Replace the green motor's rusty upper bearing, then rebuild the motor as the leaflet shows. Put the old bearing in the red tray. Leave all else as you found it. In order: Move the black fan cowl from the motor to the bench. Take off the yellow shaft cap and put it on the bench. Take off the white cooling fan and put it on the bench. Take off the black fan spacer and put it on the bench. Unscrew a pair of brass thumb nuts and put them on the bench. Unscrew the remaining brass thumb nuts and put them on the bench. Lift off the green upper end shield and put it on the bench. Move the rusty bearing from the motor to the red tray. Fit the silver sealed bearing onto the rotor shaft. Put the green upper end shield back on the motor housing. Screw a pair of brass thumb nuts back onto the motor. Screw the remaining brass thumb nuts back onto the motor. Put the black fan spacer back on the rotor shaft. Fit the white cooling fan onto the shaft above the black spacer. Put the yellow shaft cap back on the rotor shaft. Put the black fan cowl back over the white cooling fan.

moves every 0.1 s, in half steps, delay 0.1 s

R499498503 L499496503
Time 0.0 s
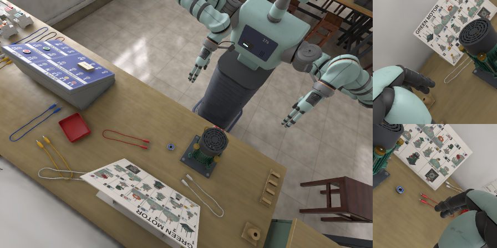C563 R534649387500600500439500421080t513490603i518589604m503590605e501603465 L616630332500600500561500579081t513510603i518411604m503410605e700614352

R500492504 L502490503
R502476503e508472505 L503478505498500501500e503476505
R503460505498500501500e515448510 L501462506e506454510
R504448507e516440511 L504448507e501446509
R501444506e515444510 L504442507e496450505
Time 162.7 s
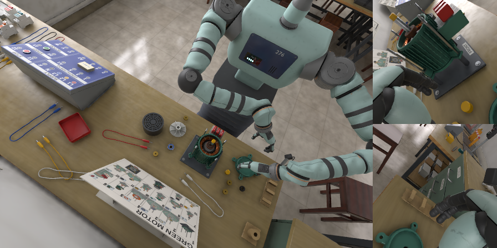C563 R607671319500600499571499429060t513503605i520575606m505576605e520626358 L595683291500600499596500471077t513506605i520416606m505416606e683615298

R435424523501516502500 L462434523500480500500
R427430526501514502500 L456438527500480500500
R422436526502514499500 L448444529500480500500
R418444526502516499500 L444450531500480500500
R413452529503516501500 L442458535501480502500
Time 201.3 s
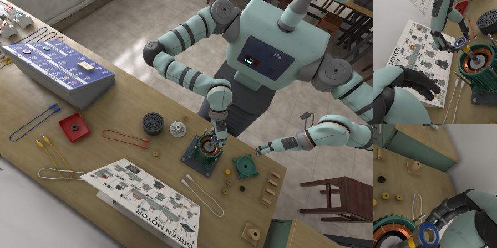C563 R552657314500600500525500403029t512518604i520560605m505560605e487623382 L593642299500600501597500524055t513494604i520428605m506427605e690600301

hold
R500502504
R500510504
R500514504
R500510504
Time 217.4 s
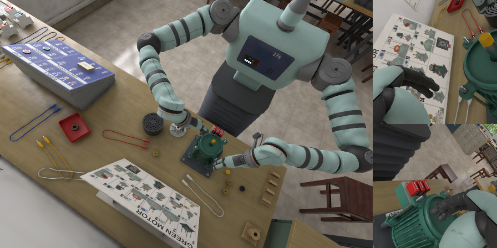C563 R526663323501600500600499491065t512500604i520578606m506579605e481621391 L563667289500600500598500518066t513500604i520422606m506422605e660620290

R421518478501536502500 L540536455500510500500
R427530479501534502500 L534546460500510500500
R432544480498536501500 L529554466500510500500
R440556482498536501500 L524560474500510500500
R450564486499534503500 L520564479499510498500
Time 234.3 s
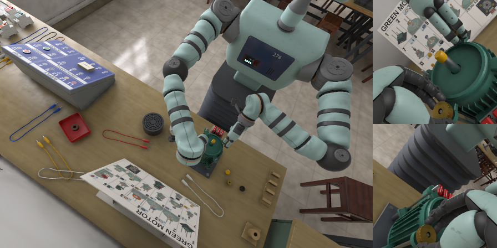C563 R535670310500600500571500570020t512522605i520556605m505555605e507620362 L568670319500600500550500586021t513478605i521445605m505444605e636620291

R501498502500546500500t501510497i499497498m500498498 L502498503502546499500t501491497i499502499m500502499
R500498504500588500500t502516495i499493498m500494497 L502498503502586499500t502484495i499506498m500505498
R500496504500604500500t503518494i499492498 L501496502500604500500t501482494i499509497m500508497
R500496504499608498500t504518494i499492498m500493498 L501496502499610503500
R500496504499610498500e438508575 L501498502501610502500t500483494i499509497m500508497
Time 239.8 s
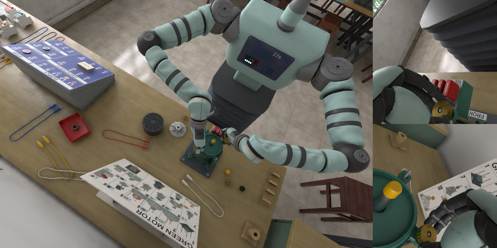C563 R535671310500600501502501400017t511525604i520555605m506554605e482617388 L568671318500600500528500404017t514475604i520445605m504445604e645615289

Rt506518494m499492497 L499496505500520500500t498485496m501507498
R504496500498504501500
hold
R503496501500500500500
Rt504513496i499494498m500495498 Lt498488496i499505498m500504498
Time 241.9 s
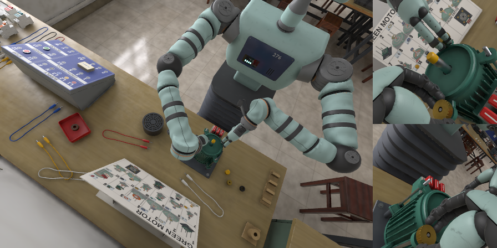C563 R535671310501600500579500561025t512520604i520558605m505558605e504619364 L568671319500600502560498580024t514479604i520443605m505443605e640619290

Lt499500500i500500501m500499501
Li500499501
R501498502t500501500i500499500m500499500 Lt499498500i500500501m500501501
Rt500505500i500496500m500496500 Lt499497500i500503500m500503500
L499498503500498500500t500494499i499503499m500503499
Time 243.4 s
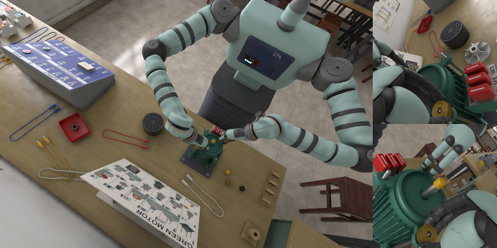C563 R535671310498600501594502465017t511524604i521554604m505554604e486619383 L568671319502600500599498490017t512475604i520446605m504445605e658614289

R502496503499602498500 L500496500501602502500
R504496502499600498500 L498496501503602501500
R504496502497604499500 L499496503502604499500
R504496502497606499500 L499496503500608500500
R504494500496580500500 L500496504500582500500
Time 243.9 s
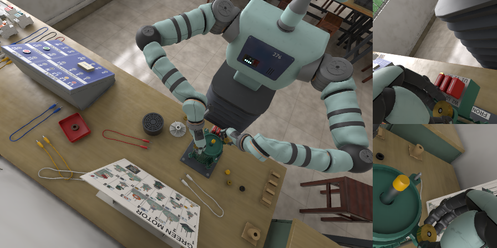C563 R535671310499600502521502402017t512525604i521555605m505554604e482612387 L568671319500600500546500411017t513475604i521446605m505446605e647616289

R504494500496536500500 L500496504500536500500
hold
hold
Rt505517495 Lt500483494m500506498
R503496501501500502500t502508498i499497499m500497499 Lt500492498i499504499m500503499
R503496501501494502500t500499500i500501500m500501500 L502496503499494498500t500501500i500499500m500500499
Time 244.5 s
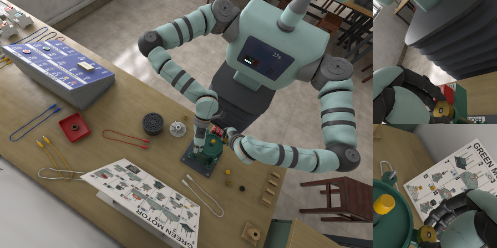C563 R535671310500600499485499401017t511524604i520554604m505554604e484614384 L568671319500600500511500401017t514476604i521446605m505446605e639617289

R503496501503454501500 L502496503499456498500m500499500
R504498502503412501500t500499500i500502500m500502500 L502498503500414500500t500501500i500498500m500498500
R502498503500398500500t500499500 L504498502500400500500t500501500i500498500m500497500
R501496502499400498500 L503498501498398501500t501501500i500498500
R497496499499402498500i500499500e506516491 L503498501498398501500
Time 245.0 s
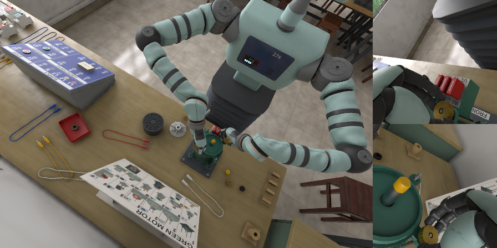C563 R535671311499600501538501407022t511522604i520556605m505557605e481612388 L568671319501600500560499420023t513479605i521444605m505444605e650615289

R497496499500398500500i500499500 L502498503500398500500t500501500i500499500
R502496499501396497500 L501498506500400500500
R503496501501396497500 L500496504498398501500m500500501
R504496502502394499500 L498496501499394503500
R502496503502392499500 L500494500498390504500
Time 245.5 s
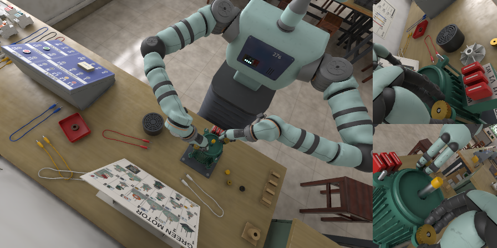C563 R535671310499600500598501479022t511521604i520556605m505557604e487618380 L568671319503600500600497505025t514480605i521442605m505442605e656613289

R501496502500392500500 L501494502497390502500
R501496502501392502500 L498494501496390500500
R502496503501420502500 L497494502496420500500
R501496502499464503500 L497494502494466501500i499499500
Lt499500500
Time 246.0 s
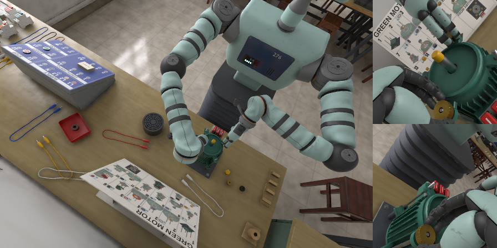C563 R535670310501600500574499567022t511521604i520556605m505556604e505618363 L568670319500600501554499584025t514480605i521442605m505442605e637617290

Lm501499500
Rt502500500i500501500m500501501 Lt499499500i500501500m501501500
Rt502503500m500499500 L501498502t500495500i500505500m501505500
R500498504500498500500t502506499i499499500 L501498502502498499500m500505500
Rt501512497i499495499m500495498 Lt500498500i500500499m500501500
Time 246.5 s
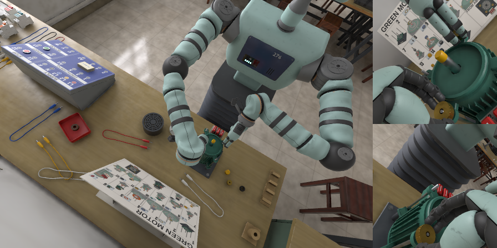C563 R535670310500600500571500570022t512522604i520557605m505556605e506617362 L568670319500600500551500586022t513478605i520444605m506445606e635617290

Rt502518494i499492498m500493497 L500498504t500491497i500502499m499503498
R502498503500528500500i499492498 L500498504500528500500t501484495i499505498m499506497
R502498503500574500500t502517495i499492498m500494498e448506538 L502498503500574500500t502481494i499508498m500508496
R502496503500602500500 L501498502500600500500i499509498m500509497e599502494
R502496503500608500500t503517495 L501498502501608502500
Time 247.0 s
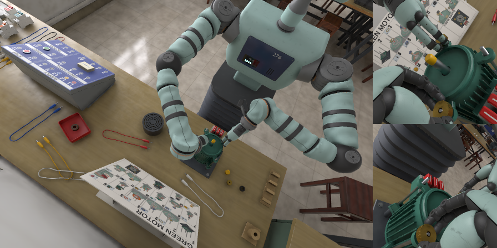C563 R535671310499600500592501540017t511524604i520555605m505554604e501618366 L568671319502600501578498563018t514475604i520445605m505445605e643619289

R500496504499608498500 L499498503501610502500m500508497
R500496504498606497500 L502498503501608502500
R502498503497604499500 L502496503501602502500
R502498503497600499500 L501496502501598502500
R502496503499598498500 L500498500503598501500
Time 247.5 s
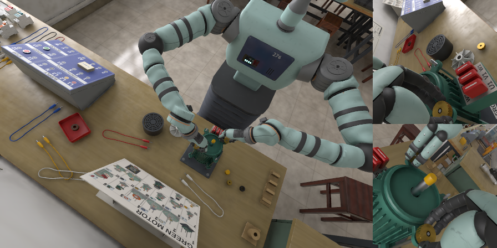C563 R535671310498600501583502444017t511525604i520555605m505554604e484616384 L568671319502600499595498468017t513475604i520446605m505445605e657610289

R505498504499598498500 L499496503503598501500
R505498504497600499500t505516495i498492498 L499496503503600501500
R504496502497604499500 L499496503503604501500
R505496501496596498500 L500496504501598502500t499483494
R504496500496558500500 L500496504500558500500
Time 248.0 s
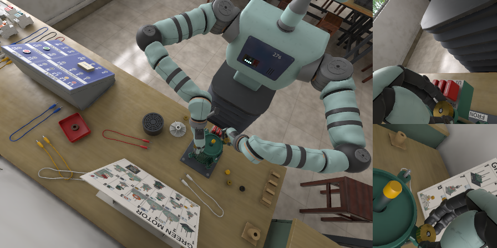C563 R535671311500600501502501400017t511525604i520555605m505554604e482610386 L568671319500600501528501404017t514476604i520446605m505446605e644614289

L502496503499520498500
hold
R504496500t505518494
Rt504513497i499495499m500496499 Lt499487496i499505498m500504498
R504496500499502498500t501504500i500498500m500499500 Lt500496499i500501499m500501499
R504496500500492500500t500499500i500501500m500501500 L502496503498492501500t500501500i500499500m500499500
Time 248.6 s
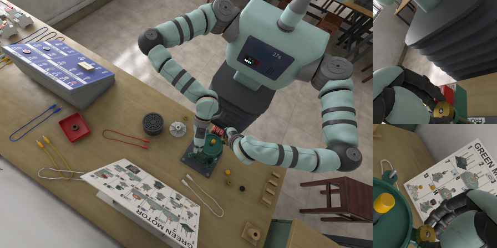C563 R535671310499600500485500401017t512524604i520555605m505554604e484611383 L568671319500600501511501401018t514476604i520446605m505447605e638615289

R504498502502450499500t500499500i500502500m500501500 L502496503497450499500t500501500i500499500m500499500
R502498503502412499500t501499500i500502500m500502500 L501496502497412499500t500501500i500498500m500498500
R502498503500402500500 L503498501498402501500t500501500i500498500m500498500
R501496502499404498500 L504498502498404501500
R499494498499404498500t500500499m500500499e506528494 L503498501500404500500
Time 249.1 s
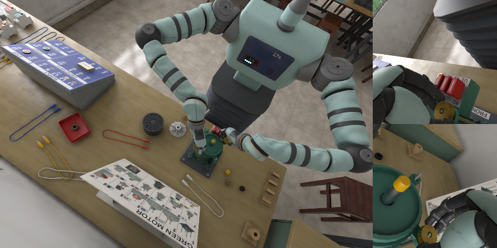C563 R535671311499600501538502408022t512522605i520557605m505557605e481609387 L568671319501600499561499421023t514479604i521444605m505444605e650613288

R499496498499402498500 L501498502500402500500i500499500m500499500
R501498502501398497500t500499500 L503498505498400501500e520514502
R501496502501394497500t500499500 L502496503498396501500
R504496502502392499500 L500496500498390504500
R504496502500392500500 L498496501498388504500
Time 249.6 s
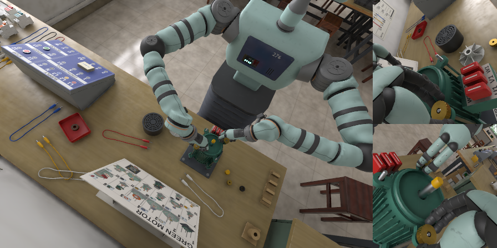C563 R535671310499600500598501479023t512521604i520557605m505557604e487618380 L568671319503600501600497504025t514480605i521442605m505442605e656612289

R504498502500392500500m500500501 L498494501497390502500
R501498502501392502500 L499494503496390500500
R499496503502420503500 L499494503494420501500
R501496502502464503500t501500500i500501500m500501500 L497494502494466501500
R502496503m500501500
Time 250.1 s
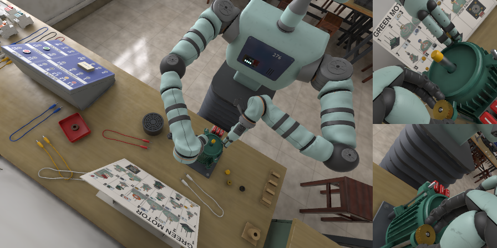C563 R535671310501600500574499567024t512520604i520557605m505557605e505617362 L568671319500600501554499584025t514480605i521442605m505442605e637616290

Lt499500500
Lt499499500i499499501m500500501
R499498503498500501500t500504500i500495500m500496500 Lt499495500i499503501m500504501
R499498503498498501500 L501498502500498500500i500504500
R499496503500498500500t500504500 Lt500498500i500502500m500501500
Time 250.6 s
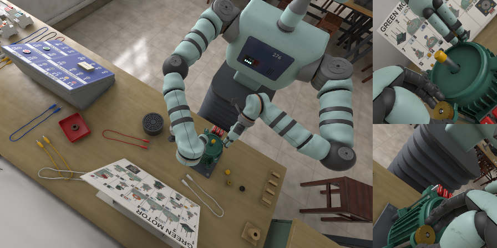C563 R535670310500600500571500570023t512521604i520557605m505557605e506617362 L568670319500600500551500586024t513478605i520442606m505443606e635616290

Rt501504499i500499499m500500499 L501496502t501492498i500503499m500503498
R502498503500530500500t501511497i499495498m500497498 L501496502500528500500t501484495i499506498m500507497
R502498503500574500500t502517494i499492497m500493497e450526544 L501498502500574500500t502481493i499508497m500509496
R500496504500600500500t502517495 L501498502500600500500t501482494m500508497
R500496504499608498500t503517495i498491498 L501496502500610500500t501481494i499509498m499509497
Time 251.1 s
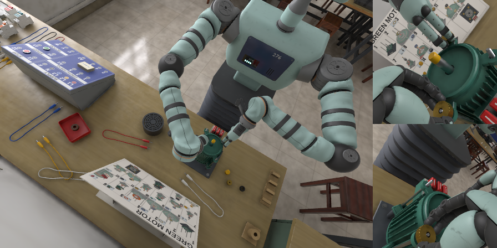C563 R535671310499600500587501549017t512524604i520554605m505554604e501619366 L568671319501600501571499571018t513476604i520446605m505445605e643618289

R502496503497606499500m500494498 L502498503501610502500t501482494
R501496502497606499500i498492498 L502498503501606502500
R501496502499606498500 L501496502501604502500
R500498504499604498500 L500496500503602501500
R502498503497602499500 L500496500503602501500
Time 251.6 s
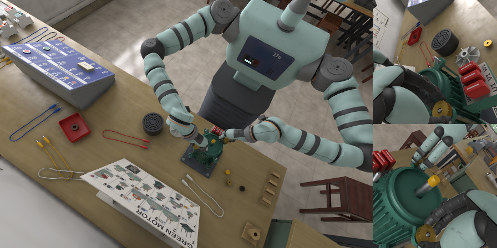C563 R535671310498600501587502451017t512524604i520554605m505554604e484620385 L568671319502600499597498476017t512475604i520446605m504445605e657610289

R502498503497602499500 L498496501502604503500
R504498502499604498500 L499496503501606502500
R504496502499606498500 L499496503502608499500
R503496501497590499500 L499496503502592499500
R503496501497548502500 L500496504500548500500
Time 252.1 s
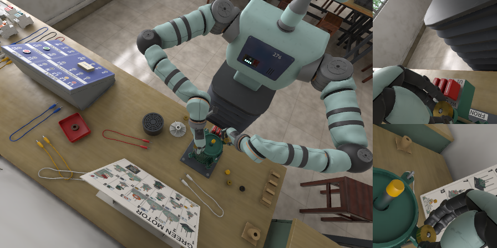C563 R535671310500600501506501400017t511524604i520554605m505554604e482616387 L568671319500600500532500405017t513475604i521446605m504446605e643614289

hold
R503496501498502501500t504518494 Lt499482494i498508497m501507497
hold
hold
R501496502501502502500t503511497i499495499m500496499 L502496503498502501500t499489497i499504499m500504498
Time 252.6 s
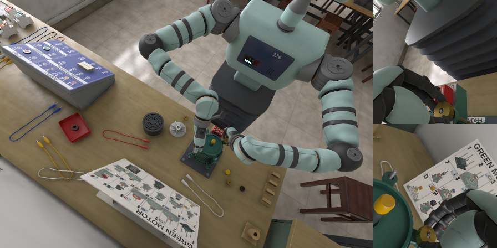C563 R535671310500600499485499401017t511524604i520554605m505554604e484617385 L568671319500600501512501401017t514476604i520446605m505446605e639615289

R501496502501494502500t500502500i500499500m500499500 L502496503498496501500t500498500i500501500m499501500
R503498501502454499500t500499500i500501500m500501500 L502496503499456498500t500501500i500499500m499500500
R502498503502414499500t500499500i500501500m500502500 L501496502499414498500t500501500i500499500m500499500
R502498503500398500500t500499500i500502500m500502500 L501498502498398501500t501501500i500498500m500498500
R501496502500396500500 L503498501498396501500t501501500i500497500m500497500
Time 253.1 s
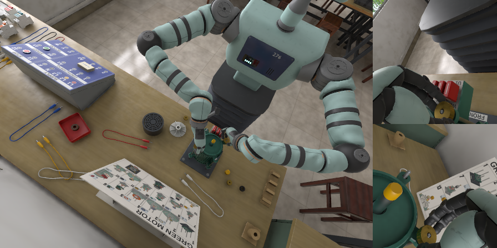C563 R535671311499600501519501402021t511522604i520556605m505556605e482616388 L568670319501600500544499410021t513479605i520444605m505445605e646614289

R500496500500398500500t500499500 L505498501498398501500t501501499
R500496500499400498500m500500499 L504498502500400500500
R500496500501398497500 L501498506500400500500t500501500m500499500e518522503
R501498502502394499500t500499500i500501500 L500498504498394501500
R503498501502392499500 L500496500498390504500
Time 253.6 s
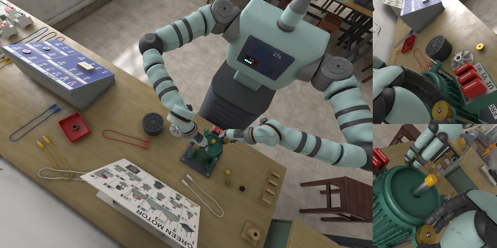C563 R535670310499600500592501461023t511521604i520557605m505557604e485618384 L568671319503600500599497486026t514480604i520442605m505442605e657610289

R503496501502392499500 L499496498498390504500
R504496502501390502500m500500501 L498494501497390502500
R502498503499392503500t501500500 L498494501496392500500
R499498503501424502500m500501501 L497494502494424501500
R499496503502468503500 L497494502494468501500
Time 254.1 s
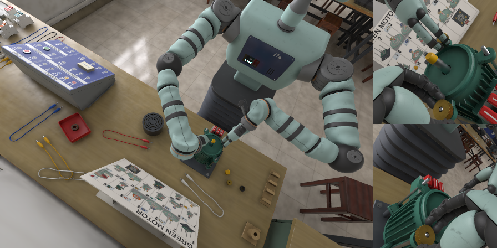C563 R535670310501600499581500559024t511520604i520558605m505557605e503619364 L568671319501600502562498578026t514480605i520442605m505442606e640618290

L499496503
R502496503499500503500 Lt499500500
Lm501500500
Rt501501500i500498500 Lt499498500i500501500m501502500
R499498503t501505500i500495500m500496500 Lt499494500i500505500m501505500
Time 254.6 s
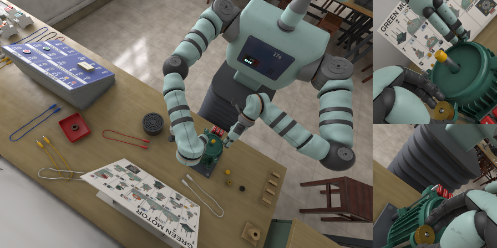C563 R535670310500600500571500570024t512520604i520558605m505558605e507618362 L568670319500600500551500586026t513480605i520442605m505442606e635617290

R500498504500498500500 L499496503500498500500m500505500
R500498504t500501500i500499500m500501500 Lt500496499i500501499m500502499
Rt501508498i499496499m500499499 L501498502500500500500t501490497i499503499m499504498
R499498503500532500500t501515496i499493498m500495498 L501498502502532499500t502483494i499507498m499507496
R499498503500578500500t502519494i499491497m500492497 L501498502502578499500t502481494i499508498m499508497
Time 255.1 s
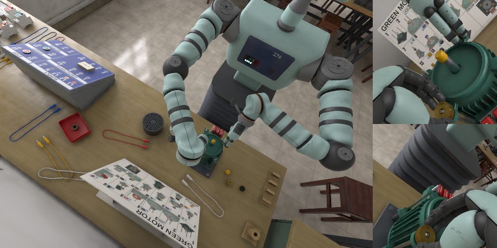C563 R535670310500600500571500570020t513522605i520555606m505556605e507618362 L568670319500600500550500586020t512477605i520444605m505445605e635617290

R502498503500602500500e424510564 L501498502500602500500i499509498m500509497
R502498503498608501500t503518494i498489497m499492498 L501496502498610501500
R500496504497608499500t504519494i498490497m499493498 L501496502501610502500
R499496503498606497500 L502498503503606501500
R501498502499604498500 L501498502501604502500
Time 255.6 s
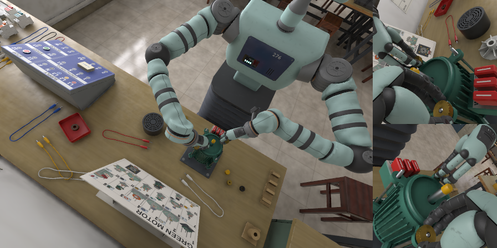C563 R535671310498600500599502488017t511524604i520554605m505554605e489619379 L568671319502600500599498514017t513475604i520445605m505446605e656616289

R501498502497604499500 L500496500502604503500
R502498503497602499500 L500496500504600502500
R502498503499600498500 L499496503503600501500
R502498503499600498500 L499496503500602500500
R504498502497604499500 L499496503500604500500
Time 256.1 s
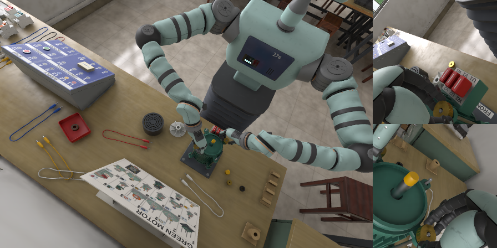C563 R535671310499600501544502410016t512524604i520554605m505554605e481611388 L568671319501600500567499425017t513475604i520445605m505446605e652613288

R503496501496590500500 L500496504502590499500
R503494501496548500500 L500496504500550500500
R503496501498514501500 Lt499482494i498508497
hold
hold
